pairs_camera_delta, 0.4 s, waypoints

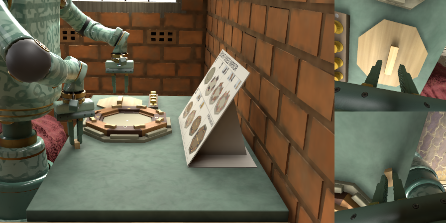R -277 85 1198, -2 96 29, -90 11 -42, 13. L -193 -90 1634, -1 95 30, -100 0 -4, 37. Base. Camera 1284, 2 -96 -29

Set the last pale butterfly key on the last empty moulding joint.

R: position x=+1 y=-32 z=-1 grip=-12 | L: position x=+0 y=+0 z=-1 rotation rx=+0.1 ry=+0.7 rz=+0.2 | base forward=+0 left=+0 turn_left=+0.0
